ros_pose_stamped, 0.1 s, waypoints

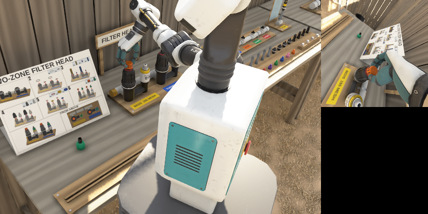R 486 -532 218, 0 0 -100, 48 88 0, 26, tips 15 26 124, 24 67 125, 6 68 125, -10 43 56, -22 42 51. Base. Camera -120 497 987, 30 -70 -65, -90 -44 6
pose: {position: {x: 0.4857, y: -0.5317, z: 0.2176}, orientation: {x: 0.247, y: 0.969, z: 0.001, w: 0.001}}
gripper: {position: 0.0262}
thumb: {thumb_x: 0.0154, thumb_y: 0.0262, thumb_z: 0.1240}
index: {index_x: 0.0239, index_y: 0.0672, index_z: 0.1252}
middle: {middle_x: 0.0062, middle_y: 0.0676, middle_z: 0.1252}
ring: {ring_x: -0.0097, ring_y: 0.0429, ring_z: 0.0558}
little: {little_x: -0.0219, little_y: 0.0418, little_z: 0.0506}
base: {forward: 0.0000, left: 0.0000, turn_left: 0.000}

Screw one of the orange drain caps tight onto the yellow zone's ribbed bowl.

pose: {position: {x: 0.4859, y: -0.5324, z: 0.2163}, orientation: {x: 0.388, y: 0.922, z: -0.005, w: 0.000}}
gripper: {position: 0.0118}
thumb: {thumb_x: 0.0173, thumb_y: 0.0513, thumb_z: 0.1153}
index: {index_x: 0.0218, index_y: 0.0536, index_z: 0.1211}
middle: {middle_x: 0.0059, middle_y: 0.0538, middle_z: 0.1201}
ring: {ring_x: -0.0098, ring_y: 0.0423, ring_z: 0.0560}
little: {little_x: -0.0213, little_y: 0.0410, little_z: 0.0510}
base: {forward: -0.0004, left: 0.0003, turn_left: 0.000}
